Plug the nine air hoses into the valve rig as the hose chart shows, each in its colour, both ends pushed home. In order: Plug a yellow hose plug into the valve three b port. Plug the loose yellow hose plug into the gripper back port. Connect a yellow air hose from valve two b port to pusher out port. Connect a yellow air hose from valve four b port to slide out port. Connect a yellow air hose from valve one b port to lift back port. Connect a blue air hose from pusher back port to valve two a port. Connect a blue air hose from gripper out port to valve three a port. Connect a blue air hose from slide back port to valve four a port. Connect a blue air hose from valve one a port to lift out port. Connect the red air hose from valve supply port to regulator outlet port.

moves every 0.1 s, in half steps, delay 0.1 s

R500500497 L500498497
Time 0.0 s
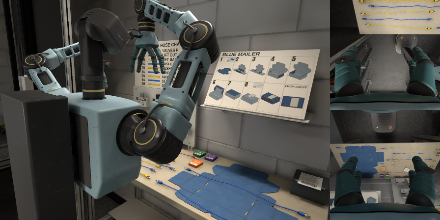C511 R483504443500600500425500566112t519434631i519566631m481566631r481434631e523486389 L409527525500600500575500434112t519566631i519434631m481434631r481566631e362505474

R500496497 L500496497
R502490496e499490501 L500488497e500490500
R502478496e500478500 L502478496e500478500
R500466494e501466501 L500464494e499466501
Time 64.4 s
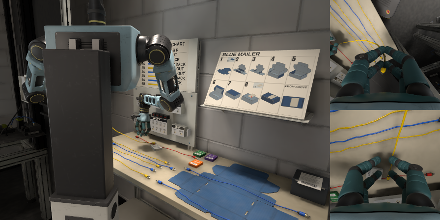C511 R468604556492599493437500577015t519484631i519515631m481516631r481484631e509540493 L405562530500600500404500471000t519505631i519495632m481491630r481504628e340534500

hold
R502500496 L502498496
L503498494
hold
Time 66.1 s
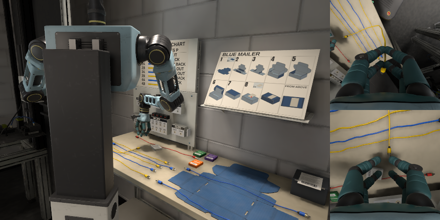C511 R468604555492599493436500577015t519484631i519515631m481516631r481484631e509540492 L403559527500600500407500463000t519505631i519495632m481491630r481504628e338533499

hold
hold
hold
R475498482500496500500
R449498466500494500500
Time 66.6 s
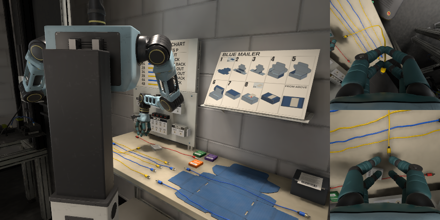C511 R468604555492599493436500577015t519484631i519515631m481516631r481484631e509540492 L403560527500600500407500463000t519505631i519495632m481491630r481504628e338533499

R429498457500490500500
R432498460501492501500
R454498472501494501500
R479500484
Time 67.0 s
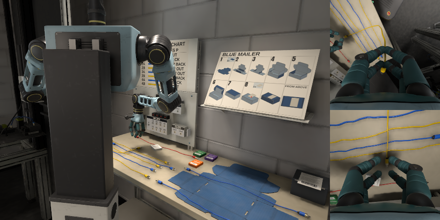C511 R458604549493600493433500574015t519484631i519515631m481516631r481484631e506542491 L403559527500600500407500463000t519505631i519495632m481491630r481504628e338533499

hold
hold
hold
hold
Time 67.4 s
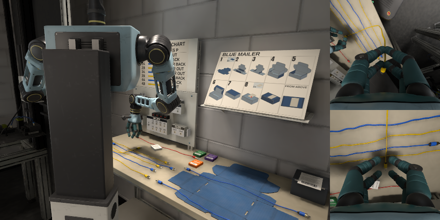C511 R455604548492599494432499573015t519484631i519515631m481516631r481484631e505542490 L403560527500600500407500463000t519505631i519495632m481491630r481504628e338533499

hold
R500538500499498499500
R501576501
R503598503
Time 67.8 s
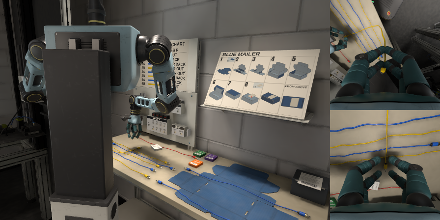C511 R455608548493599493432500573015t519484631i519515631m481516631r481484631e505542490 L403559527500600500407500463000t519505631i519495632m481491630r481504628e338533499

R501594501501498499500
R501578499
R500558497 L500498497
R503532497
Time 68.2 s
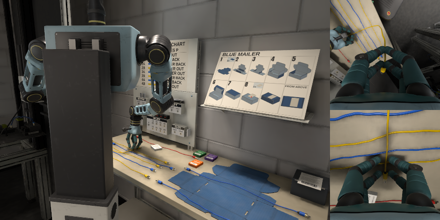C511 R455624548494599492431501572015t519484631i519515631m481516631r481484631e498542492 L403560527500600500407500463000t519505631i519495632m481491630r481504628e338533499

hold
R503504497
hold
hold
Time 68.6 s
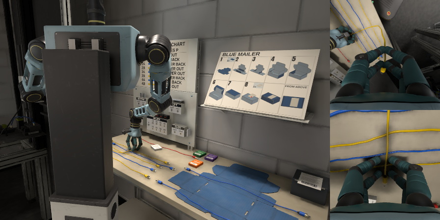C511 R455626549493600493431500572015t519484631i519515631m481515631r481484631e496542492 L403559527500600500407500463000t519505631i519495632m481491631r481503628e338533499

R503504497500502500500t500504500i500497500m500497500r500504500
R503506497t500504499i500494498m500495498r500506498
R503508497t500509496i500486494m500486494r500514494
R501508499499502501500t500513494i500478490m500478490r500523490
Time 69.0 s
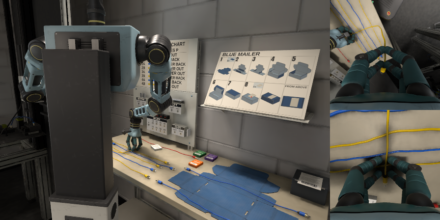C511 R455626548494600493431501573008t519488630i519512630m481513630r481486630e496542492 L403559527500600500407500463000t519505631i519495632m481491631r481503628e338533499

R500504500t500512495i500482491r500521491
Rt500506498i500490496m500488495r500514495
hold
Ri500492496m500489495r500513495
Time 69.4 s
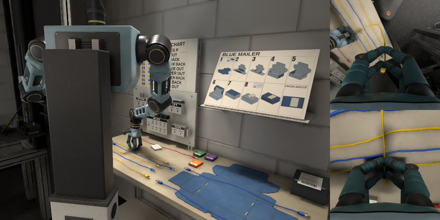C511 R455627548494600493432501573000t519492629i519505628m481507628r481491629e495542492 L403559527500600500407500463000t519505631i519495632m481491631r481503628e338533499

Rt500505498i500493497m500491496r500511496
Rt500504499i500495498m500492497r500510497
Rt500503499i500496498m500493497r500508497
Rt500504499i500494498m500492497r500510497
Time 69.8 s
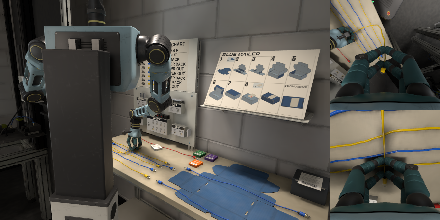C511 R455627549494600493432501573000t519492629i519505628m481507629r481491629e495542492 L403559527500600500407500463000t519505631i519495632m481491631r481503628e338533499

Rt500509496i500487493m500484492r500517492
Rt500511495i500484491m500482491r500520490
Ri500484491
Rt500511495m500482490
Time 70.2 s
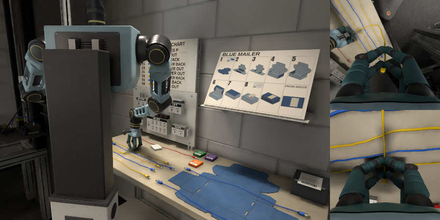C511 R455627548494600493432501573000t519493629i519504628m481507629r481491629e495542492 L403559527500600500407500463000t519505631i519495632m481491631r481503628e338533499

R501502499r500521490
R501500499
R501498499i500484491
R500496497m500481490
R500496497
R500492497t500509496i500487493m500484492r500517491 L503502497500502500500
R502476496t500505498i500493497m500490496r500510495 L514510495500512500500e501492510
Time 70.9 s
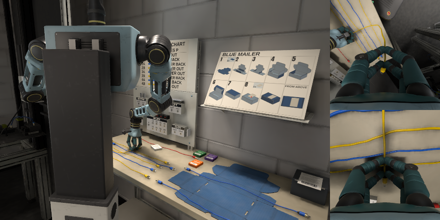C511 R455626549493600493432501573000t519493629i519504628m481507629r481492630e496542492 L403559527500600500407500463000t519505631i519495632m481491631r481503628e338533499

R502454496t500503499i500495498m500493497r500508497 L526520492500524500500e502486523
R500428497i500495498e535496500 L537530492500536500500e505478534
R503408497t500505498i500492497m500490496r500511495 L544536494500544500500e507476540
R516386496501498499500t500507497i500490495m500487494r500514494 L548540496500550500500e516480540
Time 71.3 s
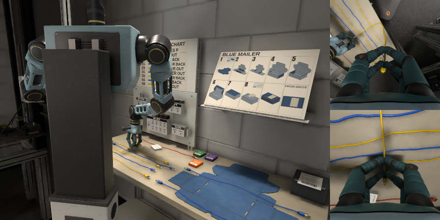C511 R455619548493600493432500573000t519492629i519505629m481508630r481491630e500542491 L406563526500600500403500474000t519505631i519495632m481491631r481503628e338531502

R531376489503496497500t500509496i500488494m500485493r500516492 L550542494500552500500e523492533
R554374484504494493500t500510495i500486492m500483491r500518491 L547540494500550500500e531504523
R568384479506492492500t500511495i500484491m500481490r500520489 L545536493500546497500
R571400482506492492500t500512494i500483490m500480489r500521488 L540532495500540497500
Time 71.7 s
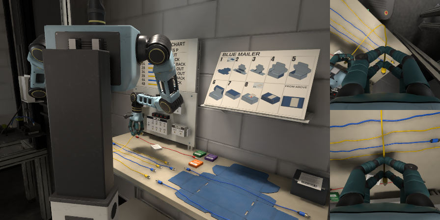C511 R460599547495600496431499572000t519493629i519504629m481507630r481492630e510541490 L415570526499600500400499505000t519505631i519495632m481491631r481503628e342529509

R564418483504494493500 L533526497501534499500
R540448490m500480489 L523516498500522500500
R520476495499498496500 L509508497
hold
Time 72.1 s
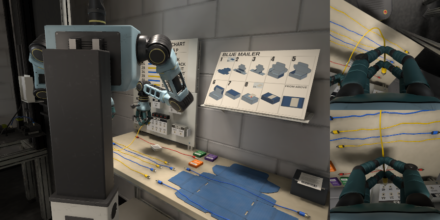C511 R471583545499600500428499570000t519494629i519504629m481507630r481492630e521538487 L421575525500600500404500526000t519505631i519495632m481491631r481503628e347531510

R500498497
L499498499501500499500
L500498497
R500498497
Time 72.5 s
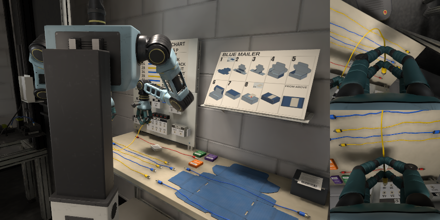C511 R471583545500600499428501569000t519494629i519504629m481507630r481492630e521538488 L421576526500600500404500527000t519505631i519495632m481491631r481503628e347531511

hold
hold
hold
hold
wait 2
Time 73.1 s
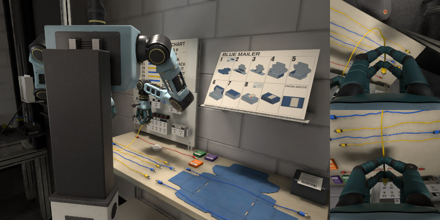C511 R471583545500600499428501569000t519494629i519504629m481507630r481492630e521538488 L421576526500600500404500527000t519505631i519495632m481491630r481503628e347531510

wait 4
B499503500
B497513502
B494527503
B492537504
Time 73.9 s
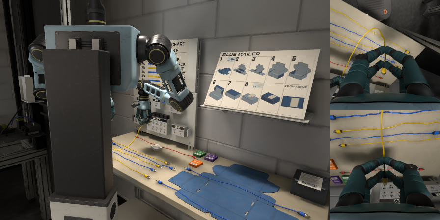C511 R470583545499600499428500569000t519494629i519504629m481507630r481492630e519538488 L420576525500600500404500527000t519505631i519495632m481491630r481503628e345531510

B491541504
B492535504
B495522503
hold
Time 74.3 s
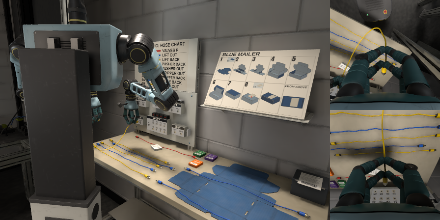C511 R450582543500600499427501568000t519494629i519504629m481507630r481492630e502538487 L400576523501600500403501526000t519505631i519495632m481491630r481503628e327530507

hold
hold
hold
R486496497501500499500
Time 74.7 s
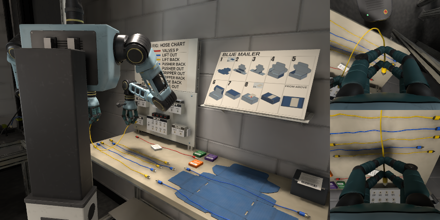C511 R451583543499600499427500568000t519494629i519504629m481507630r481492630e500538487 L402576524500600500403500526000t519505631i519495632m481491630r481503628e326531507

hold
hold
hold
hold
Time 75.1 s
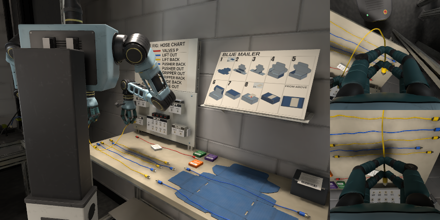C511 R449582543500600499427501568000t519494629i519504629m481507630r481492630e500538487 L399576523501600500403501526000t519505631i519495632m481491630r481503628e326531507

hold
hold
hold
hold
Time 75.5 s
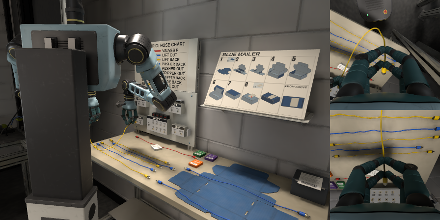C511 R450583543500600499427500568000t519494629i519504629m481507630r481492630e500538487 L400576523500600500403500526000t519505631i519495632m481491630r481503628e326531507

R536528494504498496500 L510508499500512500500
R575558495507494496500 L524518499500524500500
R606586521 L535528500500534500500
R612592554503496500500 L541532500500540500500
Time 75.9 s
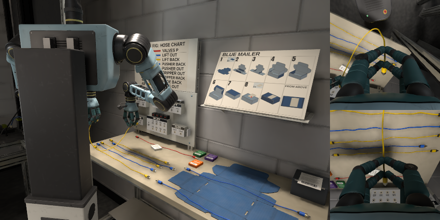C511 R455587543501600501426501567000t519494629i519504629m481507630r481492630e504538484 L401577524500600500405500532000t519505631i519495632m481491630r481503628e327531508

R605582582499498501500 L541534500500542500500
R594562593 L538532502500540500500
R574534584499500501500 L532528502500536500500
R558512567 L525524501501530499500
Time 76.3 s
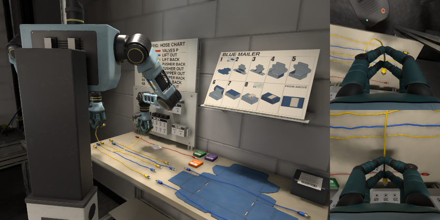C511 R474602555501600500424501566000t519494629i519504629m481506629r481492630e505536486 L409583524500600500416500554000t519505631i519495632m481491630r481503628e333532510

R534500539503500500500 L517514498501520499500
hold
L502500496
R499496499
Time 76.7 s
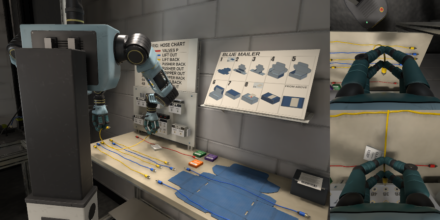C511 R481604564500600500424500566000t519494629i519504629m481506629r481492630e503533492 L413586524500600500424500566000t519505631i519495632m481491630r481503628e337532512

hold
hold
hold
R497498500 L499498499
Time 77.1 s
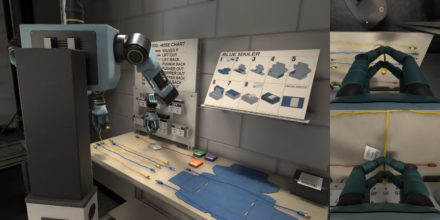C511 R481604564500600500424500566000t519494629i519504629m481506629r481492630e503533492 L413586524500600500425500566000t519505631i519495632m481491630r481504628e337532512

R497498500 L497498500
hold
L497500500
L499500499
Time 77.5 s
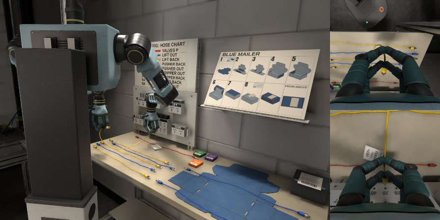C511 R481604565500600500424500566000t519494629i519504629m481506629r481492630e502533492 L412586524500600500424500566000t519505631i519495632m481491630r481504628e337532512

hold
hold
hold
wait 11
L516502534
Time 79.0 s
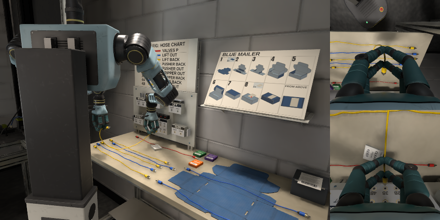C511 R481604565500600500424500566000t519494629i519504629m481506629r481492630e502533492 L412586525500600500424500566000t519505631i519495632m481491630r481504628e337532512

L529504563
L528504559
L516500532
hold
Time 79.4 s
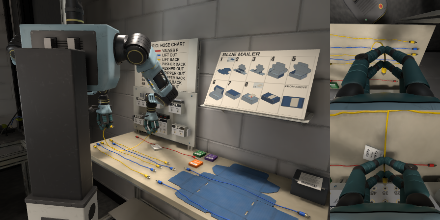C511 R481604565500600500424500566000t519494629i519504629m481506629r481492630e502533492 L416587533500600499425500566000t519505631i519495632m481491630r481504628e342531514

hold
hold
hold
hold
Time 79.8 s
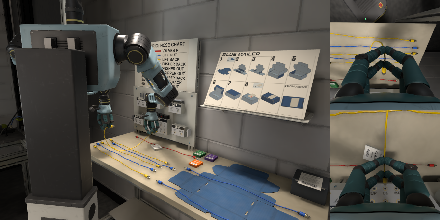C511 R481604564500600500424500566000t519494629i519504629m481506629r481492630e502533492 L417587534500600500425500566000t519505631i519495632m481491630r481504628e342531515

hold
Le504512490
L500500497e512536466
Le524556444
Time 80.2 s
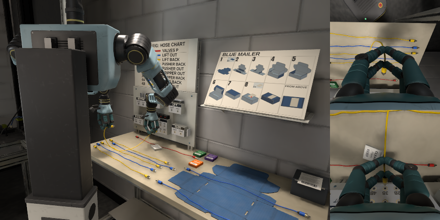C511 R481604565500600500424500566000t519494629i519504629m481506629r481492630e502533492 L417587534500600500424500566000t519505631i519495632m481491630r481504628e342532514

Le533564430
Le540562423
Le546556421
L497500497e546542429
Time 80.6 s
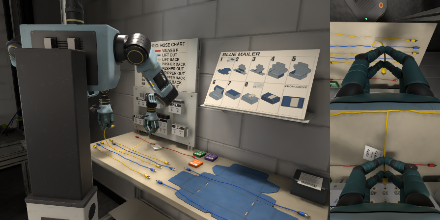C511 R481604565500600500424500566000t519494629i519504629m481506629r481492630e502533492 L417587534501600499425501566000t519505631i519495632m481491630r481504628e347542503

Le532524456
hold
hold
hold
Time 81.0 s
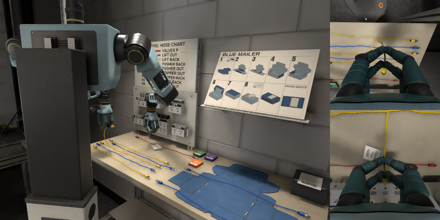C511 R481604565500600500424500566000t519494629i519504629m481506629r481492630e502533492 L417587534500600500424500565000t519505631i519495632m481491630r481504628e353547494

hold
L517502536
L539504576
L555506608501500501500
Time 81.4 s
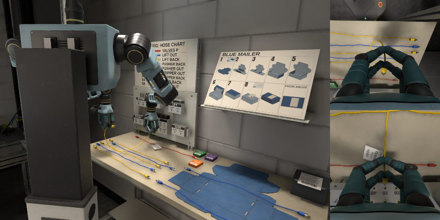C511 R481604564500600501424500566000t519494629i519504629m481506629r481492630e502533492 L418588537500600500424500565000t519505631i519495632m481491630r481504628e354547495

L557506612
L539502579
L519498537
hold
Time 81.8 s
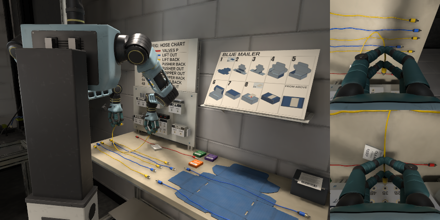C511 R482604565500600500424500566000t519494629i519504629m481506629r481492630e502533492 L427589554499600499424499565000t519505631i519495632m481491630r481504628e367539506

hold
hold
hold
hold
